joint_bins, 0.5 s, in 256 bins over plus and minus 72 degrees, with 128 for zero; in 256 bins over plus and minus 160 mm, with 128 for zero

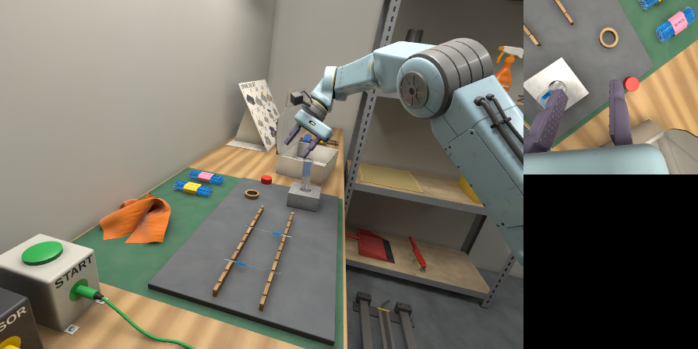R joints 33 43 -34 66 26 105 6, 542 -397 168, 47 36 -81, 86 -38 33, 50. Torso joints 374. Base. Camera 451 317 364, 20 -90 -39, -96 -25 10

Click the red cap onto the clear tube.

123 137 127 109 113 120 120 168 128 128 128 128
